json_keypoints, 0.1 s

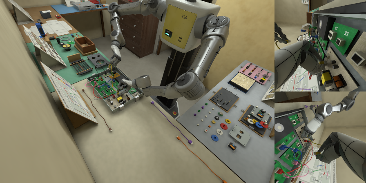R 543 -185 190, 75 4 -66, 0 100 5, 0, tips 17 40 134, 18 61 136, 7 48 68, -11 47 60. L 562 -51 35, 72 -7 -69, 5 100 -5, 3, tips 16 -35 133, 17 -61 135, 7 -48 68, -11 -47 60. Base. Camera 896 491 760, -47 -48 -74, -77 63 7
{"right": {"points": [453.2, -189.2, 269.9, 543.0, -194.6, 189.8, 542.9, -174.6, 190.9], "thumb": [16.8, 40.2, 134.3], "index": [17.7, 61.2, 135.9], "middle": [7.2, 48.3, 67.9], "ring": [-10.7, 47.0, 60.0]}, "left": {"points": [475.1, -42.6, 117.4, 562.3, -39.3, 34.3, 561.3, -62.5, 35.5], "thumb": [16.2, -35.5, 133.0], "index": [17.4, -61.5, 135.3], "middle": [7.3, -48.5, 67.8], "ring": [-10.8, -47.1, 60.2]}, "base": [0.0, 0.0, 0.000]}

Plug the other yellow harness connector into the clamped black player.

{"right": {"points": [453.4, -189.1, 269.6, 543.1, -194.5, 189.5, 543.1, -174.3, 190.7], "thumb": [22.5, 81.0, 112.5], "index": [25.6, 20.6, 111.2], "middle": [7.1, 48.0, 67.8], "ring": [-10.7, 47.1, 60.0]}, "left": {"points": [475.3, -42.3, 117.0, 562.7, -35.8, 33.7, 561.4, -65.3, 35.2], "thumb": [15.2, -30.5, 133.9], "index": [16.4, -68.5, 135.3], "middle": [7.3, -48.5, 69.8], "ring": [-10.8, -46.1, 63.2]}, "base": [-0.1, 0.0, 0.000]}
